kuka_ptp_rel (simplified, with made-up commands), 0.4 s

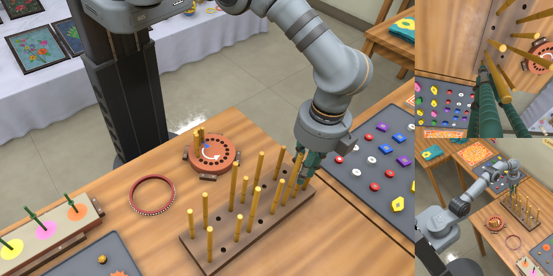R joints 12 -19 75 45 -20 70 22, 719 21 141, 1 0 -100, -58 -82 0, 24. Torso joints 863. Base. Camera 879 -428 752, -49 44 -75, 67 74 -1

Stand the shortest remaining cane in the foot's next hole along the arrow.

GRIP(6.3)
